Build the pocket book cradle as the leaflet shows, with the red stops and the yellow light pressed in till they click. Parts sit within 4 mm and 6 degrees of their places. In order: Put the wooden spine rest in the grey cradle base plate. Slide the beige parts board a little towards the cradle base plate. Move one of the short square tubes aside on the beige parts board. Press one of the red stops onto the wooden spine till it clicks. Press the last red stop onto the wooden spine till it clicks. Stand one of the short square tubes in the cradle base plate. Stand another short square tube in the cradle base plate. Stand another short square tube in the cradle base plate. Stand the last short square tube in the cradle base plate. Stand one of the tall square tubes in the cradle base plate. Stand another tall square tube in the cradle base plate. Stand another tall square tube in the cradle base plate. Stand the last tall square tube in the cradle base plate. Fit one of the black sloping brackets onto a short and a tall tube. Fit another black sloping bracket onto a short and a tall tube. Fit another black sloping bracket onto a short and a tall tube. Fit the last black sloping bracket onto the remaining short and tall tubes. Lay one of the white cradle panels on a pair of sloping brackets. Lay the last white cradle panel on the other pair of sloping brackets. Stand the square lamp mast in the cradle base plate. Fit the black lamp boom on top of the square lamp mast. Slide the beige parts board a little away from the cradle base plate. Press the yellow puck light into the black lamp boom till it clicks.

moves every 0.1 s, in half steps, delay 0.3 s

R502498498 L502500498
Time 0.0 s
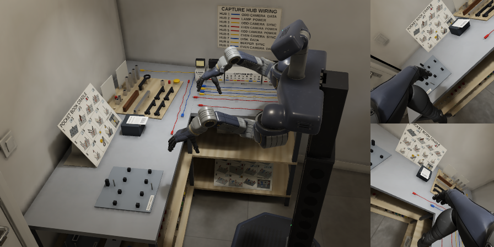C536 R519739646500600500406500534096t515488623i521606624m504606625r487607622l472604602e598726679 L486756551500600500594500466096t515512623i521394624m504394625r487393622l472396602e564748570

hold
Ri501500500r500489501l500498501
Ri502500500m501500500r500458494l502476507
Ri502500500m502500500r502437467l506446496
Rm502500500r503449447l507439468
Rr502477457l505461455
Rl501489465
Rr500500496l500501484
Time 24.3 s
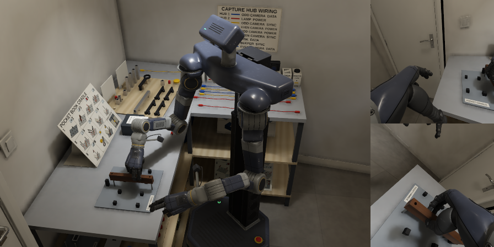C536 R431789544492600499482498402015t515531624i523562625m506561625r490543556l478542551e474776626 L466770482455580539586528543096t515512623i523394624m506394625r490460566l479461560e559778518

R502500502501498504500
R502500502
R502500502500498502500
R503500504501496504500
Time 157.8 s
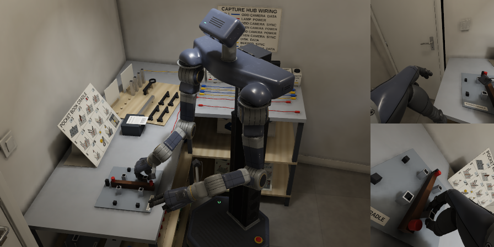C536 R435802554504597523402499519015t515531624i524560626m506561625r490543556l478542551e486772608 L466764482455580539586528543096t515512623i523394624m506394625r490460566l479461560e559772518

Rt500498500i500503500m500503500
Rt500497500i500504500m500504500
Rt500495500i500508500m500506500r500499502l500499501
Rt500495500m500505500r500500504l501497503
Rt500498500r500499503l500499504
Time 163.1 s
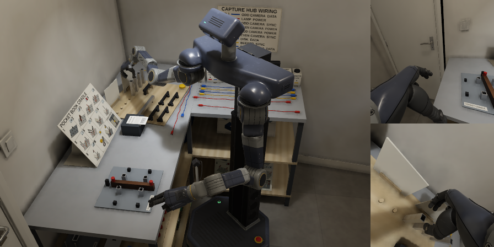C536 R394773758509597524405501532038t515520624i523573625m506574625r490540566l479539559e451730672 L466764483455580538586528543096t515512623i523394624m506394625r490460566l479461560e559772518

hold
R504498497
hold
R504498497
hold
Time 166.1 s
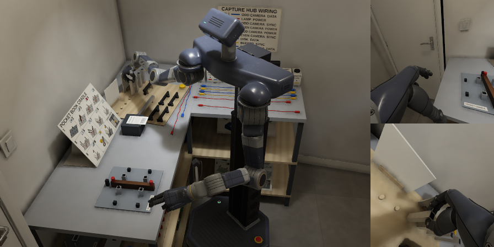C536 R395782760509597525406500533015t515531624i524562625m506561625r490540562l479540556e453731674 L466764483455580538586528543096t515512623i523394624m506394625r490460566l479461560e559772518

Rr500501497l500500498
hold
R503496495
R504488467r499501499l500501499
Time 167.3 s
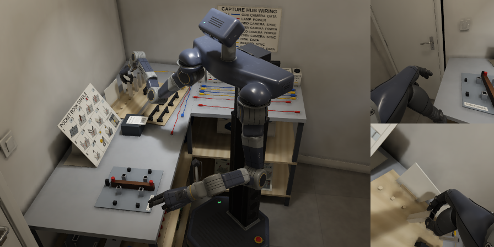C536 R396771733507596525405499531015t515531624i524561625m506561625r490543556l478542551e450748654 L466764483455580538586528543096t515512623i523394624m506394625r490460566l479461560e559772518

R508474395498498498500
R508474395500496498500
R506476395
R506476395498498500500
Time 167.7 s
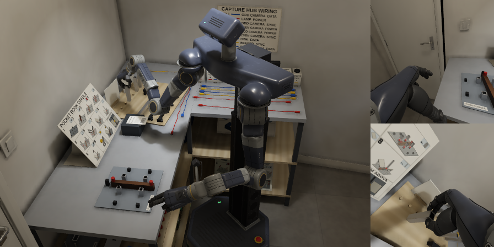C536 R396766713506597525405498530015t515531624i524561625m506561625r490543556l478542551e452756640 L466764483455581538586528543096t515512623i523394624m506394625r490460566l479461560e559772518

R508478395498498500500
R508478395
R506480395498498498500
R506482395498496498500
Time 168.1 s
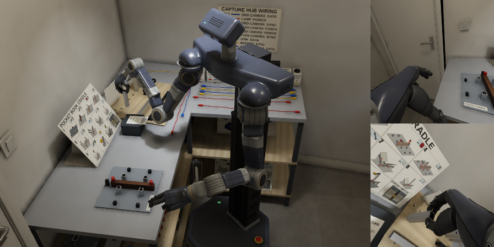C536 R397760688506596526404498528015t515531624i524561625m506561625r490543556l478542551e457762630 L466764483455580538586528543096t515512623i523394624m506394625r490460566l479461560e559772518

R508484395
R508486395500498500500
R506486395500498500500
R506488395498498500500
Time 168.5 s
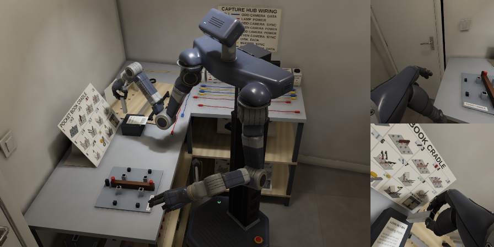C536 R398756665505597525403499526015t515531624i524561625m506561625r490543556l478542551e461765622 L466764483455580538586528543096t515512623i523394624m506394625r490460566l479461560e559772518

R506490395498496500500
R506492395
R506494395
R506496395500498500500
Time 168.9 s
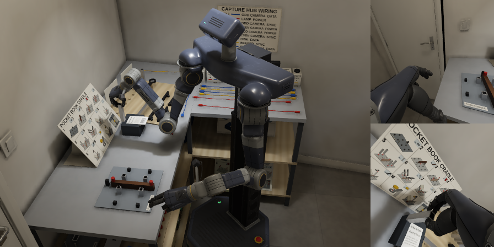C536 R399754644504597526403498525015t515531624i524561625m506561625r490543556l478542551e464766616 L466764483455580538586528543096t515512623i523394624m506394625r490460566l479461560e559772518

R506496395500496500500
R508498395
R508500395498498500500
R506502395498498500500
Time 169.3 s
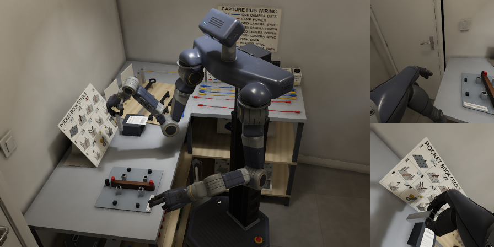C536 R399753618504597526403498522015t515531624i524561625m506561625r490543556l478542551e466766610 L466764483455580538586528543096t515512623i523394624m506394625r490460566l479461560e559772518

R506502395500496500500
R506504395
R507506397
R507508397498498500500
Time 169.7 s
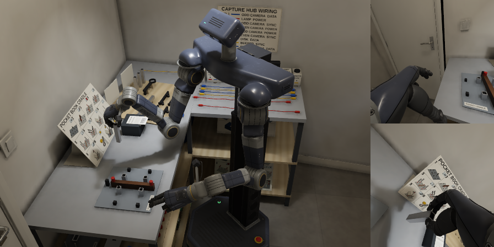C536 R400753595503597526402498521015t515531624i524561625m506561625r490543556l478542551e466764602 L466764482455580538586528543096t515512623i523394624m506394625r490460566l479461560e559772518

R506508395498496500500
R507508397
R507506397498496500500t500515495m499491496
R507506397
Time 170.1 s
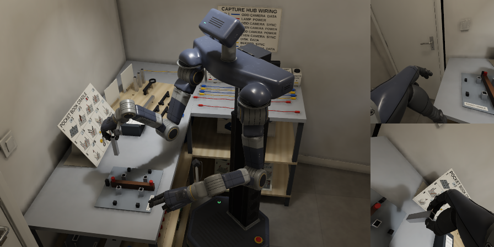C536 R401755572502597526402497519015t515531624i524561625m506561625r490543556l478542551e465761594 L466764482455580538586528543096t515512623i523394624m506394625r490460566l479461560e559772518

R507508397
R507508397500498500500
R507508397498496500500
R507516401498496502500
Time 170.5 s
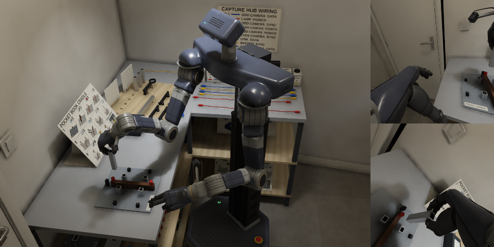C536 R401757548502597526401497517015t515531624i524561625m506561625r490543556l478542551e464754583 L466764482455580538586528543096t515512623i523394624m506394625r490460566l479461560e559772518

R505530411
R504556446498498500500
R501576482
R500576500
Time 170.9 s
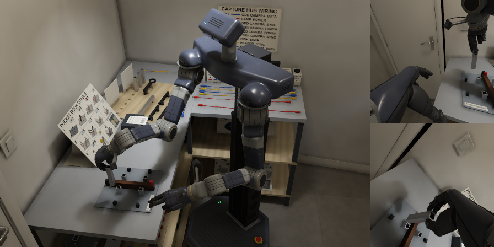C536 R402760526501596527401497515015t514531624i524561625m506561625r490543556l478542551e464745572 L466764482455580538586528543096t515512623i523394624m506394625r490460566l479461560e559772518

R501558504
R501532504
hold
hold
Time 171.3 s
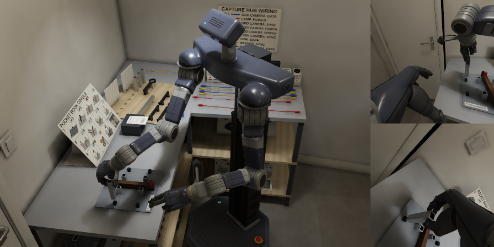C536 R403775521501596526401497514015t514531624i524561625m506561625r490543556l478542551e466744570 L466764482455580539586528543096t515512623i523394624m506394625r490460566l479461560e559772518

hold
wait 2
R499498506
hold
R499498504
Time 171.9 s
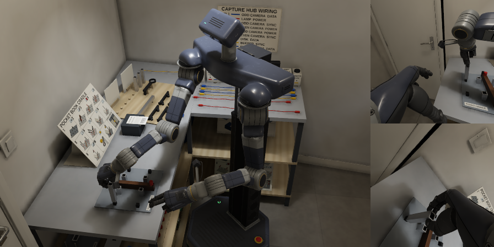C536 R402778521501597526401497514015t514531624i524561625m506561625r490543556l478542551e466746571 L466764482455580539586528543096t515512623i523394624m506394625r490460566l479461560e559772518

hold
hold
hold
hold
